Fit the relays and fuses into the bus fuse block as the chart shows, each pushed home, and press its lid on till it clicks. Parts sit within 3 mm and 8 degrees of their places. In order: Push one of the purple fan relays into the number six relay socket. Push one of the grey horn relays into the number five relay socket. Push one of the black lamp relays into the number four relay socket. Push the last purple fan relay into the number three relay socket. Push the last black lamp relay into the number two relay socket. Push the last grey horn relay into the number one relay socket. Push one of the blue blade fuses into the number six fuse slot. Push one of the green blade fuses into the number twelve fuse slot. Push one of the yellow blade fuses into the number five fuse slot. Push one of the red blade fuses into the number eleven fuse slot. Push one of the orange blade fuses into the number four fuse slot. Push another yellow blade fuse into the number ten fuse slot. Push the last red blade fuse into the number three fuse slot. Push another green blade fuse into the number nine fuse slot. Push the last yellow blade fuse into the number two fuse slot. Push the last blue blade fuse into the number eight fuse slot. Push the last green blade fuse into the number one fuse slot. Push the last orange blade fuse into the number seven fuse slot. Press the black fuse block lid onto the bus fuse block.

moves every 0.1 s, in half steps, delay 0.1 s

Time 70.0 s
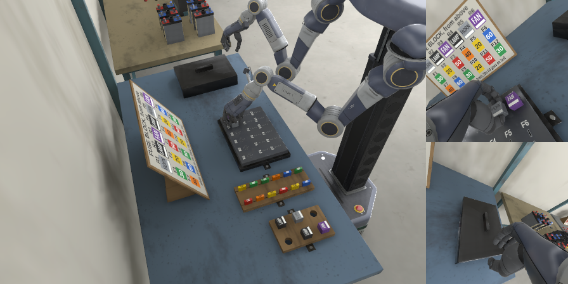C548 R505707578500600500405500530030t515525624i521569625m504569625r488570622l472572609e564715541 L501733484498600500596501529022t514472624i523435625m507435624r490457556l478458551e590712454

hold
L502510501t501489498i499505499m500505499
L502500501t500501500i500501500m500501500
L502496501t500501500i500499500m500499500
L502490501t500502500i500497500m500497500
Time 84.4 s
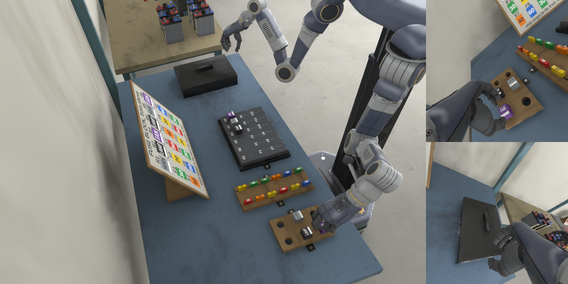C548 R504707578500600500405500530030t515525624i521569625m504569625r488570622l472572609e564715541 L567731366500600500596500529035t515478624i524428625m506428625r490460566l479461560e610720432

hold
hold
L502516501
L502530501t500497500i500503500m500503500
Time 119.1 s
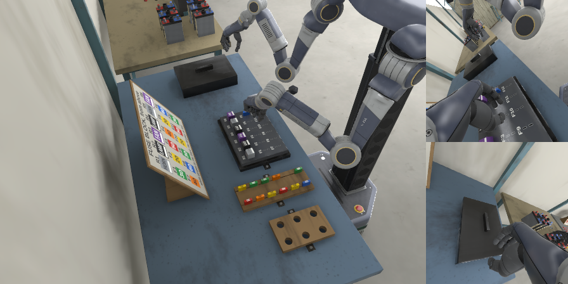C548 R504707578500600500405500530030t515525624i521569625m504569625r488570622l472572609e564715541 L528724475498600500534500406017t515469624i524437626m506437625r490460563l479461559e595709413

L551502413r500500502l500500501
L551502413501504498500r500500502
L551502413
L551502413499504498500
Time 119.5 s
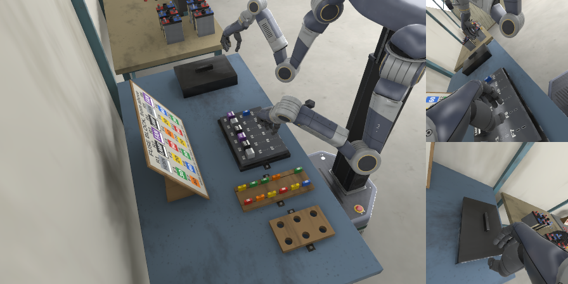C548 R504707578500600500405500530030t515525624i521569625m504569625r488570622l472572609e564715541 L539724455498600500532501405017t515469624i524437626m506437626r490460566l478461560e609714412

L551504413e547508495
L551504413499504498500e546500484
L551504413e549490469
L548516416e556484460
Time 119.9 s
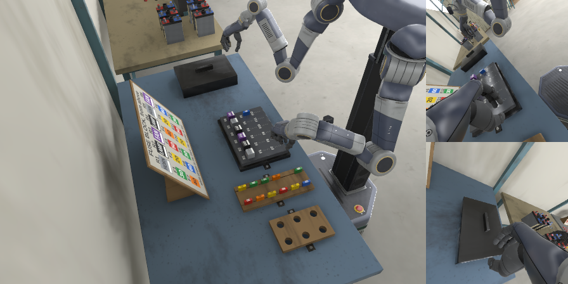C548 R504707578500600500405500530030t515525624i521569625m504569625r488570622l472572609e564715541 L550724437499600500530500405017t515469624i524437626m506437626r490460566l479461560e620714410

L541530426501502498500e557484463
L526538454e545486476
L512540481e531492488
L506528495e516496496
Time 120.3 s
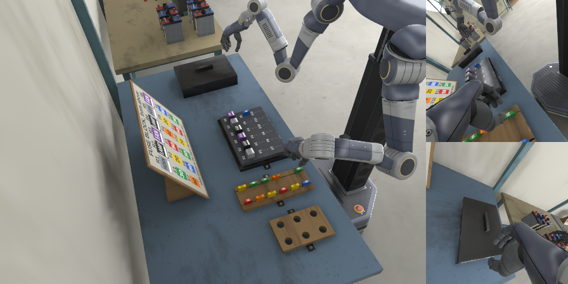C548 R504706578500600500405500530030t515525624i521569625m504569625r488570622l472572609e564715541 L557730424499600501529501404017t515469624i524437626m506437626r490460566l479461560e630712404

hold
hold
hold
L502516499
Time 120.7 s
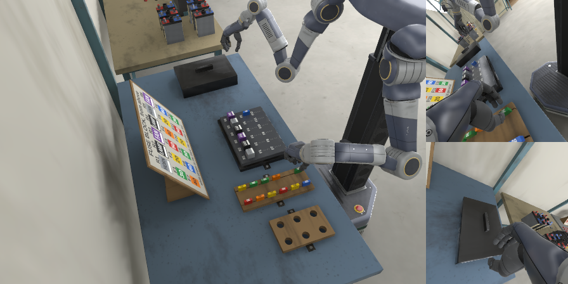C548 R504707578500600500405500530030t515525624i521569625m504569625r488570622l472572609e564715541 L557732423500600500529500404017t515469624i524437626m506437626r490460566l479461560e631711404

L502532499t500496500i500505500m500505500
L502534501t500495500i500506500m500506500
L502528501t500495500i500506500m500506500
L502518501t500496500i499506500m500506500
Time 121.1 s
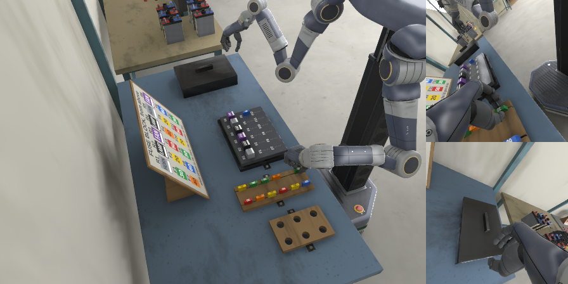C548 R504707578500600500405500530030t515525624i521569625m504569625r488570622l472572609e564715541 L558739423500600500529500404008t515465624i524442626m506443626r490460566l479461560e632713408

L500508500498500499500t500500499i499503500m500502500
Lt501492497i499504498m499504497r500500499l500500499
Lt502484494i498507496m499507495r500500497l501500497
Lt502478492i498510496m499510495
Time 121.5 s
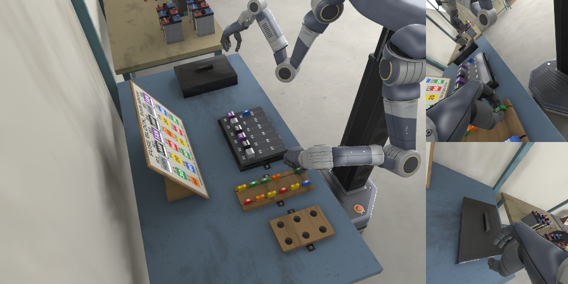C548 R504707578500600500405500530030t515525624i521569625m504569625r488570622l472572609e564715541 L557740423500600500529500404005t515464624i524444625m506444625r490460565l479461559e632713408

Lr500500497
Li498510496r500500497l501500498
Lt502481493l501500498
L502498501m500510495r500500497l500500498
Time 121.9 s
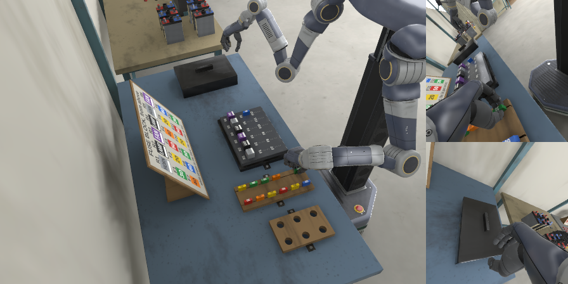C548 R504707578500600500405500530030t515525624i521569625m504569625r488570622l472572609e564715541 L557739423500600500529500404004t515463624i523444625m506444625r490460561l479461556e632713408

L502480501r500500497l500500498
L502454501
L501426504r500499498l500499498e486472450
L495414517e483450422
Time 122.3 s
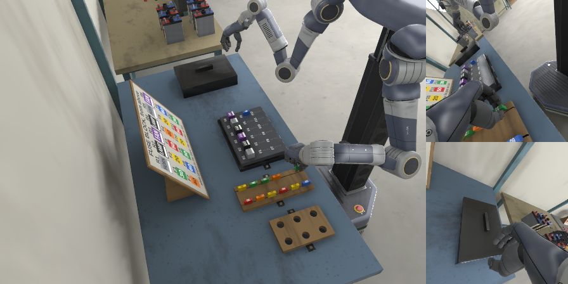C548 R504707578500600500405500530030t515525624i521569625m504569625r488570622l472572609e564715541 L557730423500600499529499404004t515463624i523444625m507444625r491460558l479460553e630710402

L483438549502500501500e471456435
L471470583r499499499l500499498e456480472
L464490600e442498499
L463500604e437502508
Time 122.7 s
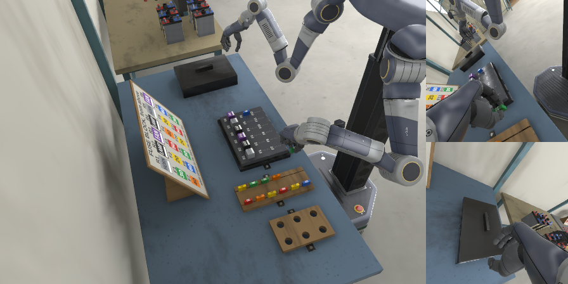C548 R504707578500600500405500530030t515525624i521569625m504569625r488570622l472572609e564715541 L551720439500600500529500404004t515463624i523444625m507444625r490459557l478459551e620704394

L464502602r500498499e435504516
L464502602e432506526
L464504602e429502529
L464504602504500501500e426494526
